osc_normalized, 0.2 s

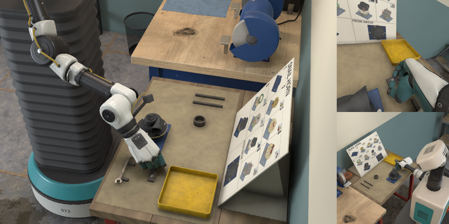R 529 -554 4, 27 24 -93, 67 -74 0, 5, tips 18 33 106, 18 61 108, 6 44 75, -10 40 66, -22 39 60. Base. Camera 726 -1465 1010, -14 75 -65, 98 18 0

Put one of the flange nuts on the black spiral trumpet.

[-0.008, 0.004, 0.001, 0.000, 0.000, 0.000, 0.88, 0.000, 0.000, 0.000, 0.000, 0.000, 0.000, 0.000, 0.000, 0.000, 0.000, 0.000, 0.000, 0.000, 0.000, 0.000, 0.000, 0.000, 0.000]
